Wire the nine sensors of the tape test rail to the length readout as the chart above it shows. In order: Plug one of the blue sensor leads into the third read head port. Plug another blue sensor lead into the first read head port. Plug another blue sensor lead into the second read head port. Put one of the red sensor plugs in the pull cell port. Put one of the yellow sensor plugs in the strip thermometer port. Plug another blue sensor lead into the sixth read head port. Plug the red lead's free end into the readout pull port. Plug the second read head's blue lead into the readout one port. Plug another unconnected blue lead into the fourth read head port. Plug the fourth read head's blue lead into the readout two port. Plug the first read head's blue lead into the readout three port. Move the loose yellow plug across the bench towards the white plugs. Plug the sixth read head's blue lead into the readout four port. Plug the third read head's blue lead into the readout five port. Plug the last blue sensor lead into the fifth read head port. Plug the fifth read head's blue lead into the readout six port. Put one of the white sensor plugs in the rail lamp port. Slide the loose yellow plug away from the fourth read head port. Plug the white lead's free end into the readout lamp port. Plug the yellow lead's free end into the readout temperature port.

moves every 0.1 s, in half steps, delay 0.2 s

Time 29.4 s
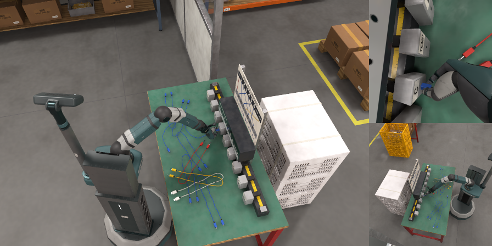C552 R547955584555542573508583446006t515533624i516562627m507545563e460846536

R490492487t500495501i500505499m500499504
R479484476500502500500m500498507
R467468468t500502500i500498500
R458456468500502500500m499501504
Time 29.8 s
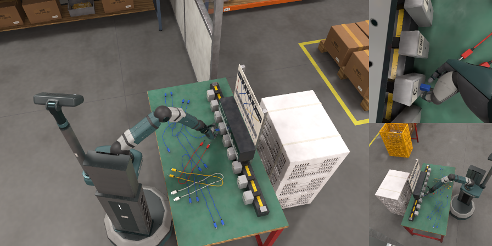C552 R545953581555542572508583445016t515525625i515569625m507543569e458843534

R461454474m500500502
R468462478i500499500m500500502
R478474485m500500502
R486482491m500500502
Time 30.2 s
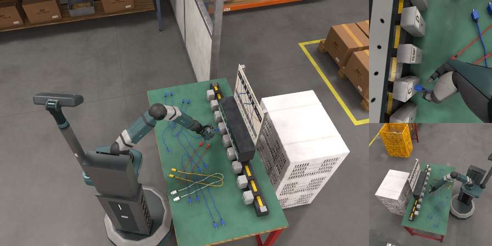C552 R537944575556542572508583445013t515527624i515567625m507543573e452833530

R493490496
R497496500
hold
R500498500
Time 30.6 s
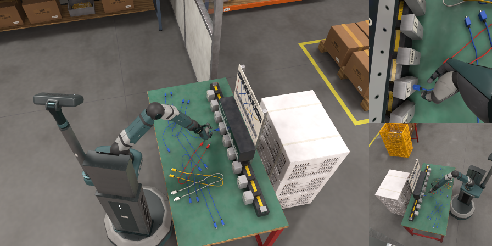C552 R536942574556542571507583445013t515527624i515567625m507543574e450830529

hold
hold
hold
R492476491494492494500t500498500i500502500
R481452480489480486500
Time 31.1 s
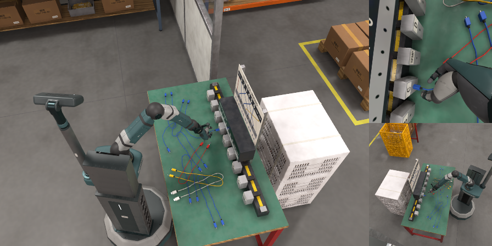C552 R536942574556542572508583445013t515527624i515567625m507543574e450830529

R468450467479466476500
R461464460472456468500
R458480457467452465500
R457490455463452464500
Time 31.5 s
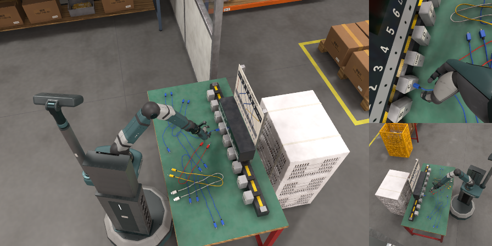C552 R529933567544544578538569439016t515525624i515569625m507544574e443822523

R456494457461454462500
R457496458460458464500
R463498464464464468500
R468500472471472475500
